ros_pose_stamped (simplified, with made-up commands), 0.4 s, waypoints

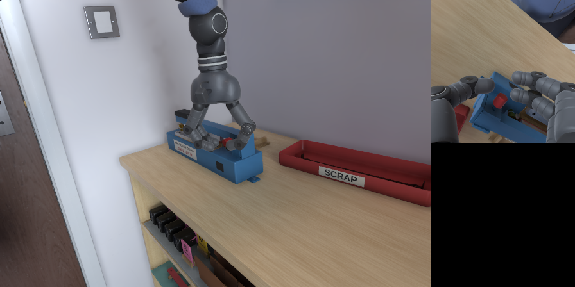R 637 -91 100, 1 0 -100, -46 89 -1, 24, tips 0 -24 159, 15 22 160, -15 23 160. Camera 263 -569 339, 56 75 -35, 78 -62 -10
pose: {position: {x: 0.6369, y: -0.0908, z: 0.1002}, orientation: {x: -0.236, y: 0.972, z: -0.002, w: 0.006}}
gripper: {position: 0.0238}
thumb: {thumb_x: 0.0000, thumb_y: -0.0241, thumb_z: 0.1586}
index: {index_x: 0.0152, index_y: 0.0218, index_z: 0.1596}
middle: {middle_x: -0.0152, middle_y: 0.0225, middle_z: 0.1602}

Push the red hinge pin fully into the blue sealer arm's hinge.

pose: {position: {x: 0.6537, y: -0.1060, z: 0.0981}, orientation: {x: -0.221, y: 0.975, z: 0.002, w: -0.001}}
gripper: {position: 0.0243}
thumb: {thumb_x: 0.0000, thumb_y: -0.0248, thumb_z: 0.1587}
index: {index_x: 0.0152, index_y: 0.0218, index_z: 0.1597}
middle: {middle_x: -0.0152, middle_y: 0.0224, middle_z: 0.1603}
